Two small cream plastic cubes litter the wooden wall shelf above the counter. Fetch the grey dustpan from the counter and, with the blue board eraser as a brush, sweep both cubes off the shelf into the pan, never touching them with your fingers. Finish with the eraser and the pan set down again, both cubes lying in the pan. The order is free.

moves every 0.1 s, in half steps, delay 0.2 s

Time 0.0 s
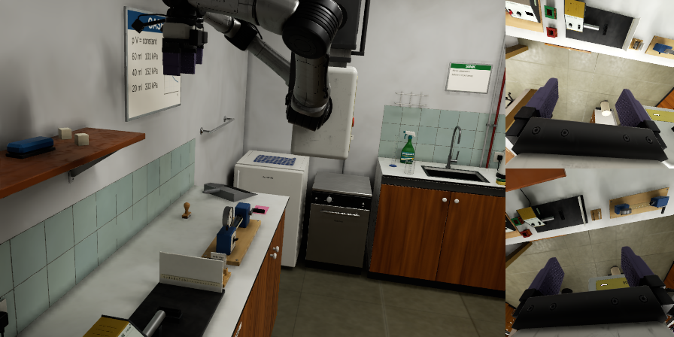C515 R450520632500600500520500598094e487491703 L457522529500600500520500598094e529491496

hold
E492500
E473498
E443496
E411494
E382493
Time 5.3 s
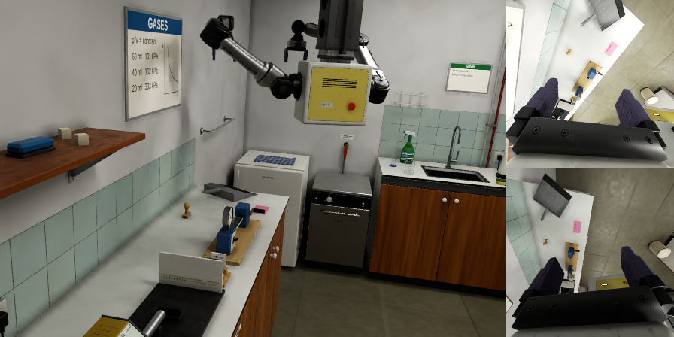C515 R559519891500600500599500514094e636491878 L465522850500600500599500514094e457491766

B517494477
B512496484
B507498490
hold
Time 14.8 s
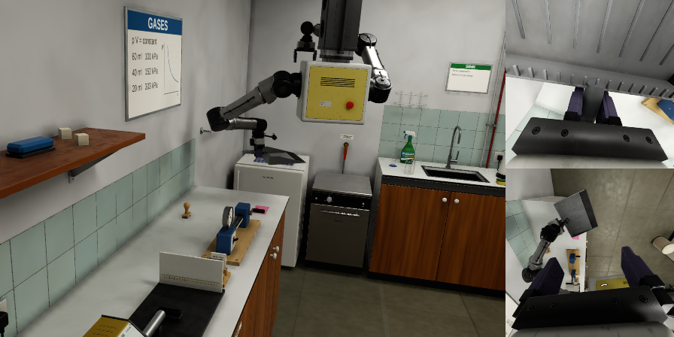C515 R571520903500600500600500505094e649491884 L517653886506600502520500402022e460593824

hold
hold
hold
B498501502
B493502509
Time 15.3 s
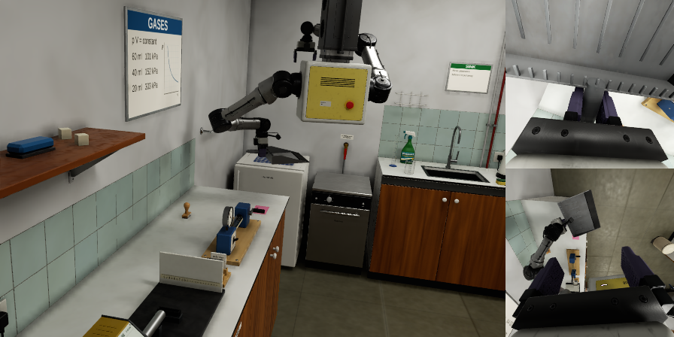C515 R571520903500600500600500505094e649491884 L520652887506600501517500402022e462595827

B486504519
L500500497500502497500 B478506530
B470508540
B462511549
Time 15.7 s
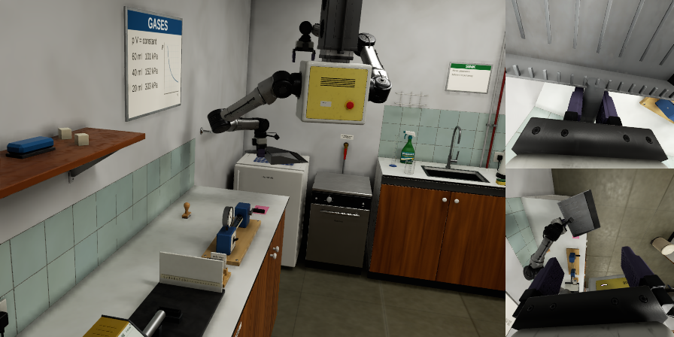C515 R568519900500600500600500507094e646491883 L518652882506600502520500402022e461595820

B456515557
B451519564
B446523570
B443528575
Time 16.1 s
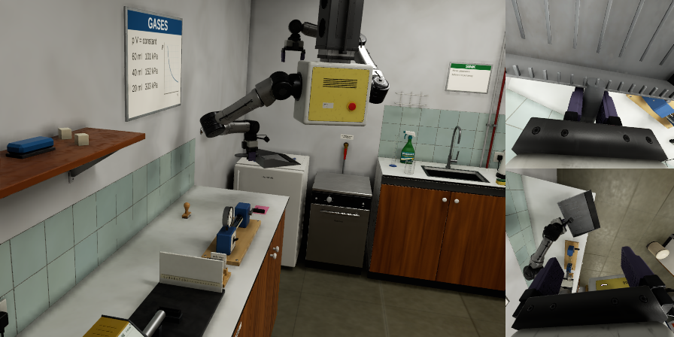C515 R550519880500600500598500521094e629491874 L502652855507600502533500405022e455595786

B442533579
B441538582
B442542582
B445545582
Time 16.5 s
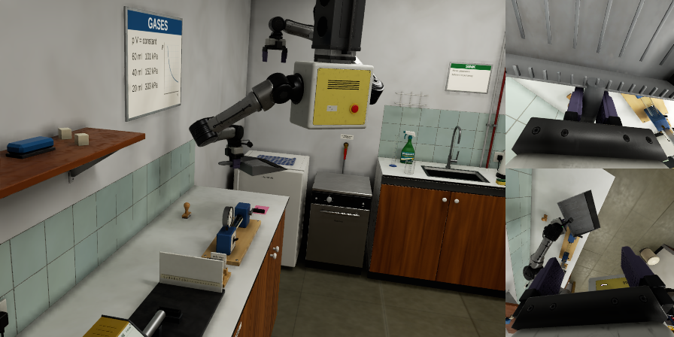C515 R523519843500600500591500542094e602491854 L482652808506600504552500415022e450595731

B449547581
B455547578
B460547575
B466546569
